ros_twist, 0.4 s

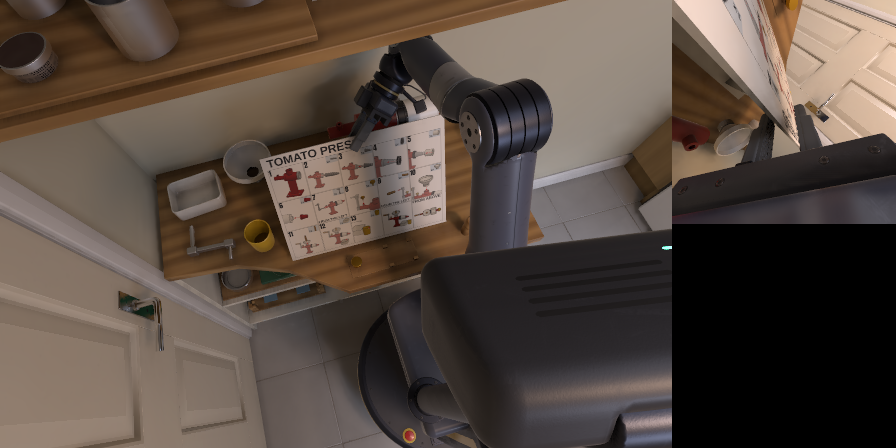R 483 160 251, -38 65 -67, -87 1 50, 27. Base. Camera -21 281 974, 41 -4 -91, -25 -97 -7

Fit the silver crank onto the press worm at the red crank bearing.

twist: {linear: {x: 0.000, y: 0.000, z: 0.000}, angular: {x: 0.00, y: 0.00, z: 0.00}}
gripper: {position: 0.000}
cmd_vel: {linear: {x: 0.000, y: 0.000}, angular: {z: 0.000}}
